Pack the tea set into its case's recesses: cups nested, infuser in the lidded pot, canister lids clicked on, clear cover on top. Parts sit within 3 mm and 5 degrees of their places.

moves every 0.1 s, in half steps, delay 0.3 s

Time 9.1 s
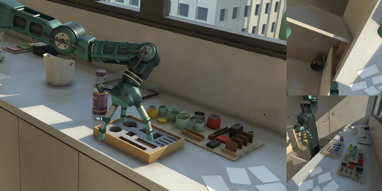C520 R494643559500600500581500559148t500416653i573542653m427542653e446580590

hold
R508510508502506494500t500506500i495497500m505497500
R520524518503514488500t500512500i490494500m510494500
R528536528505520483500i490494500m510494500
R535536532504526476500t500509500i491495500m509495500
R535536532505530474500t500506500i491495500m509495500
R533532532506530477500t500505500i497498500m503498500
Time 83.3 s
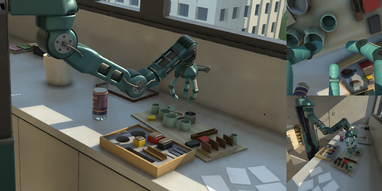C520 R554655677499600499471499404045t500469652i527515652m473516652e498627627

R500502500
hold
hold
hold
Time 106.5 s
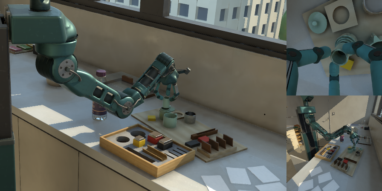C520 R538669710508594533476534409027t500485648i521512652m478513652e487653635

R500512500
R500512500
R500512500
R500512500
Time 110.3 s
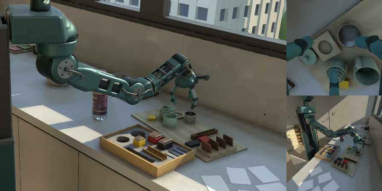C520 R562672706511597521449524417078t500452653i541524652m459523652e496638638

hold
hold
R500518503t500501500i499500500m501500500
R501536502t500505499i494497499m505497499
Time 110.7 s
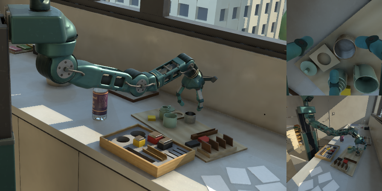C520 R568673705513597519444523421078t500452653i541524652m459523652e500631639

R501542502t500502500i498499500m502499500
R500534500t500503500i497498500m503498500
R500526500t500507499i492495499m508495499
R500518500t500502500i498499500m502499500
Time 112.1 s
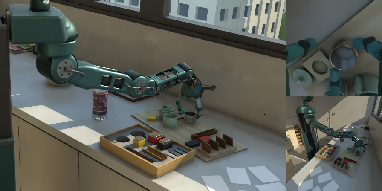C520 R568683705513597519444523420066t500459653i536521653m464521652e499632638

Rt500502499i496498499m504498499
Rt500505498i491495497m509495497
Rt500509496i486492495m514492495
Rt500508497
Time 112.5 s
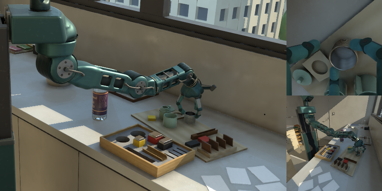C520 R568683705513597519444523420057t500465653i532519653m467519653e499632638

hold
Rt500502500
hold
R499496498t500499501i489494497m511494497
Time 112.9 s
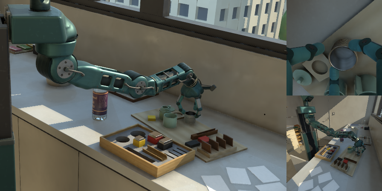C520 R568683705513597519444523420049t500474649i531518652m469518652e499632638

R495472497t500491503i498499501m502499501
R486446493500498500500
R466434484500492500500i497498500m503498500
R446434472498488501500t500498501m505497500
R427452461498484501500i495497499
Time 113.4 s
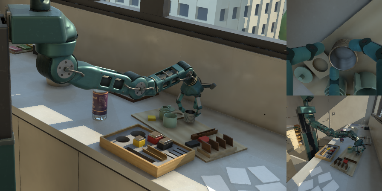C520 R567679705513597519444523420053t500470651i532518653m468519653e499633638

R416474455500482500500m506497499
R422496458498482501500
R439506467498486501500i494497499m506496498
R464508481500490503500i494496498m507496498
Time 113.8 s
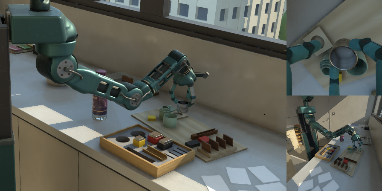C520 R553667697512597520453524415055t500466653i532518653m468518654e493647634

R484506493i493496498
Rm507496498
R500500500i492495498
Rm508495498
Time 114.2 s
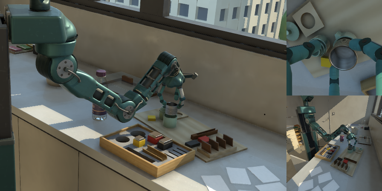C520 R544668692510597521459523412055t500466653i532518653m469518653e490654631

Ri491495497m508495497
R500502500
R500508500i491495497m509495497
R499512498498500501500i491495497
R500512497i490494497m510494497
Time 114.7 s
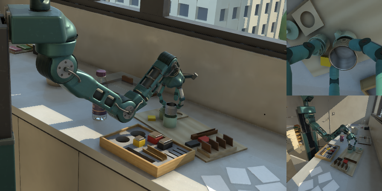C520 R544668692509597521459523412055t500466653i532518653m469518653e490654631

R502512499
R500512500
R500512500m511494496
R500510500i489494497
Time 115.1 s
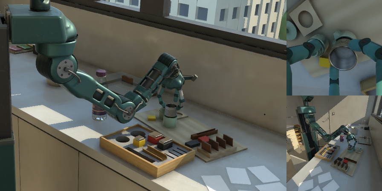C520 R544670692509598520459522411054t500466653i531518653m468518653e489655630

R500510500m512493496
R500512500i488493496
R499512498
R499512498m512493496
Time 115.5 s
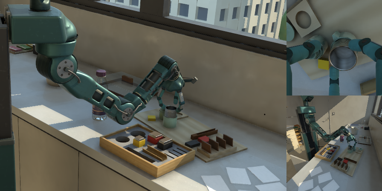C520 R544673692509598520459522411054t500466653i531518653m469518652e489656630

R500510500m513493496
R500512500i487493496
R500512500m513492496
R500512500i487492496
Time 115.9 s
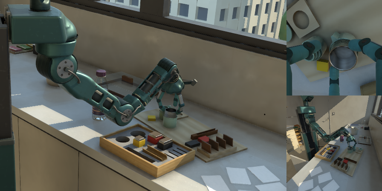C520 R544675692509598520459522411054t500466653i531518653m469518652e488657629

R500510500m514492496
R500510500i486492496
R500508500m515492496
Ri486492496
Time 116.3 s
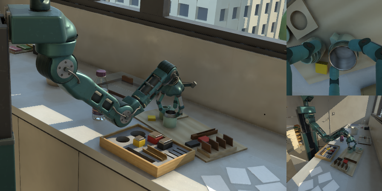C520 R544678692509598520459522411054t500466653i531518653m469518652e487658628

R500508500m515491496
Ri485491496
R500504500m516491496
R500478500i485491495m516491495
R500454500
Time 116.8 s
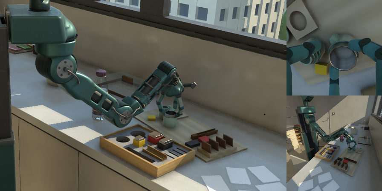C520 R544678692509597520459522411054t500466653i531518652m469518653e487658628

R500458500i484491495m517490495
R499482498
Rm517490494
Ri483490494
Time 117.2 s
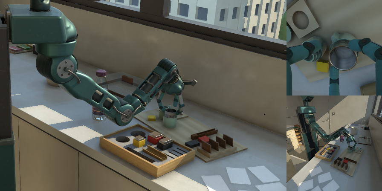C520 R544672692509598520459522411054t500466653i531518653m469518653e489656630

hold
R501498502495500507500
R500496503492500512500m518490493
R500498503494500508500
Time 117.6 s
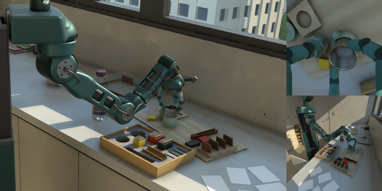C520 R544671692509598520459522411054t500466653i531518653m469518653e489656630

R500506500i482490493
R499512498
R499514498i481489493m518490493
R500516500
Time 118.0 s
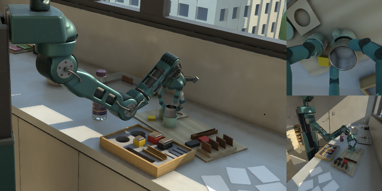C520 R544671692504599516458516411054t500466653i531518653m469518653e491652632

R501512502m518490493
R500510500i480488492
R499510498
R499510498
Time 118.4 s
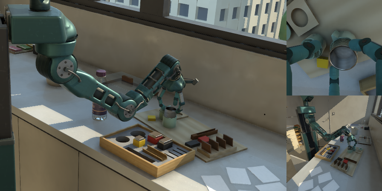C520 R544674692504599516458516411054t500466653i531518653m470517653e490653631

R500512500i479488492
R500512500
R500512500
R500512500
